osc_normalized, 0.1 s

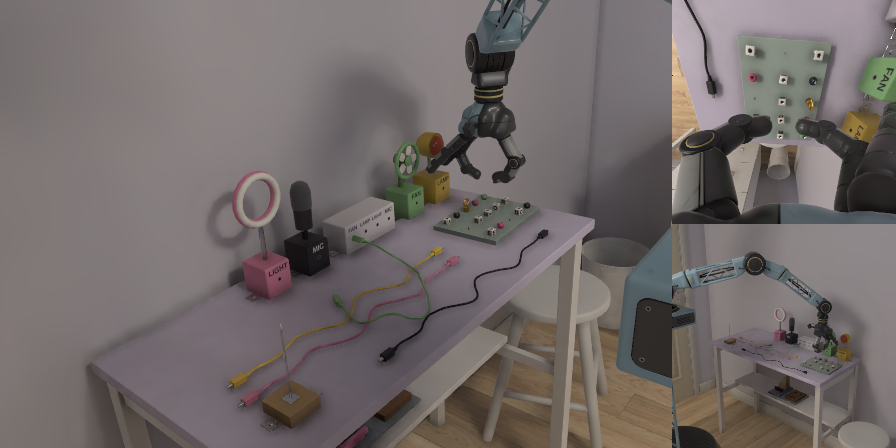R 732 -564 103, 1 0 -100, 100 3 1, 28, tips 0 -27 158, 30 125 157, 0 25 160, -30 125 157. Camera 45 647 625, 63 -66 -40, -75 -66 -9

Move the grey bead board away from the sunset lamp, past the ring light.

[0.000, 0.000, 0.000, 0.000, 0.000, 0.000, -0.62, 0.000, -0.222, 0.002, 0.000, -0.012, 0.006, 0.000, 0.223, 0.004, 0.000, 0.006, -0.006]
